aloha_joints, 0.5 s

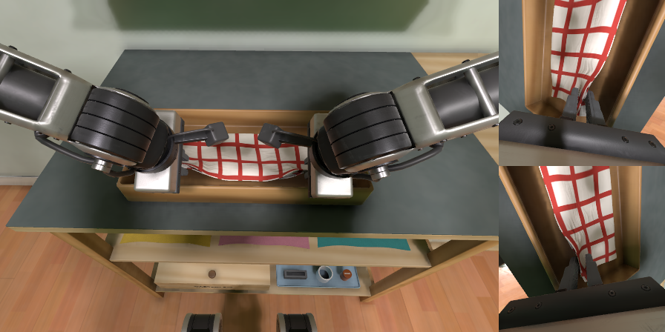R joints 102 35 -113 135 -123 79 18, 377 -110 838, 48 -1 -88, 88 -3 48, 15. L joints 113 35 -125 135 -123 67 17, 387 123 836, 48 -1 -88, -88 3 -48, 15. Torso joints 315. Base. Head 0 52. Camera 115 0 1181, 61 0 -79, 0 -100 0
[1.967, 0.614, -2.186, 2.358, -2.146, 1.167, 0.290, 0.14, 1.779, 0.619, -1.977, 2.362, -2.152, 1.375, 0.311, 0.14, 0.315, 0.000, 0.000, 0.000, 0.000, 0.909]

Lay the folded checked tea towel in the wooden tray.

[2.055, 0.647, -2.127, 2.356, -1.887, 1.156, 0.157, 0.14, 1.844, 0.648, -1.892, 2.345, -1.915, 1.376, 0.204, 0.14, 0.316, 0.000, 0.000, 0.000, 0.000, 0.909]
